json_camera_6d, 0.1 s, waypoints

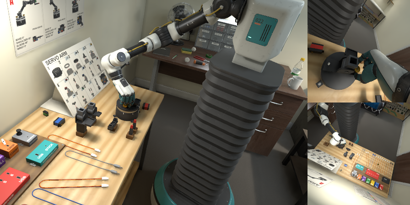R -142 6 1155, -17 82 55, 81 43 -39, 15, tips 10 26 124, 22 68 126, 6 45 69, -10 41 62, -21 41 56. Base. Camera 758, 17 -82 -55
{"arm": {"position": [-0.142, 0.006, 1.155], "rotation": [0.557, -0.378, 0.740, 0.814, 0.427, -0.394], "gripper": 0.015, "thumb": [0.010, 0.026, 0.124], "index": [0.022, 0.068, 0.126], "middle": [0.006, 0.045, 0.069], "ring": [-0.010, 0.041, 0.062], "little": [-0.021, 0.041, 0.056]}, "base": [0.000, 0.000, 0.000]}

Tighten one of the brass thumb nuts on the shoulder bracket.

{"arm": {"position": [-0.142, 0.007, 1.155], "rotation": [0.555, -0.368, 0.747, 0.814, 0.427, -0.394], "gripper": 0.004, "thumb": [-0.001, 0.035, 0.124], "index": [0.031, 0.060, 0.126], "middle": [0.006, 0.045, 0.069], "ring": [-0.010, 0.041, 0.062], "little": [-0.021, 0.041, 0.055]}, "base": [0.000, 0.000, 0.000]}
